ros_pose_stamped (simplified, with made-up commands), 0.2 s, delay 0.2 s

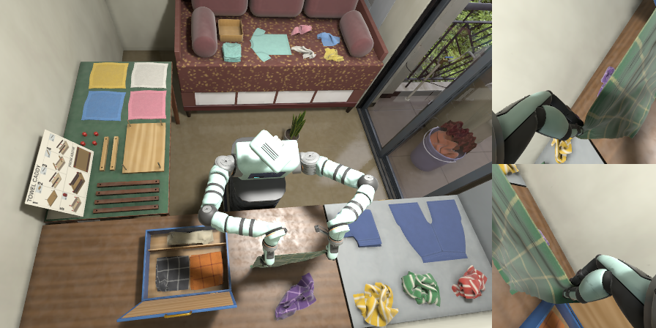R 562 -81 323, -10 -25 -96, 99 7 -12, 0, tips 12 33 105, 17 39 104, 3 39 106. L 562 220 321, -11 14 -98, -99 7 12, 0, tips 9 -34 104, 16 -40 105, 3 -40 106. Base. Camera 714 -291 1580, -44 13 -89, 10 99 9
right_pose: {position: {x: 0.5624, y: -0.0806, z: 0.3234}, orientation: {x: 0.670, y: 0.730, z: -0.128, w: 0.050}}
right_gripper: {position: 0.0000}
right_thumb: {thumb_x: 0.0123, thumb_y: 0.0328, thumb_z: 0.1053}
right_index: {index_x: 0.0173, index_y: 0.0392, index_z: 0.1044}
right_middle: {middle_x: 0.0031, middle_y: 0.0394, middle_z: 0.1056}
left_pose: {position: {x: 0.5624, y: 0.2196, z: 0.3212}, orientation: {x: -0.675, y: 0.732, z: 0.087, w: 0.009}}
left_gripper: {position: 0.0000}
left_thumb: {thumb_x: 0.0086, thumb_y: -0.0336, thumb_z: 0.1045}
left_index: {index_x: 0.0157, index_y: -0.0404, index_z: 0.1048}
left_middle: {middle_x: 0.0031, middle_y: -0.0396, middle_z: 0.1061}
base: {forward: 0.0000, left: 0.0000, turn_left: 0.000}

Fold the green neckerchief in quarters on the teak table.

right_pose: {position: {x: 0.5327, y: -0.0812, z: 0.2888}, orientation: {x: 0.664, y: 0.731, z: -0.156, w: 0.023}}
right_thumb: {thumb_x: 0.0148, thumb_y: 0.0532, thumb_z: 0.0968}
right_index: {index_x: 0.0163, index_y: 0.0289, index_z: 0.0994}
right_middle: {middle_x: 0.0042, middle_y: 0.0330, middle_z: 0.1023}
left_pose: {position: {x: 0.5326, y: 0.2197, z: 0.2864}, orientation: {x: -0.671, y: 0.732, z: 0.115, w: -0.020}}
left_thumb: {thumb_x: 0.0141, thumb_y: -0.0514, thumb_z: 0.0976}
left_index: {index_x: 0.0160, index_y: -0.0297, index_z: 0.0996}
left_middle: {middle_x: 0.0041, middle_y: -0.0326, middle_z: 0.1021}
base: {forward: -0.0001, left: 0.0001, turn_left: 0.000}
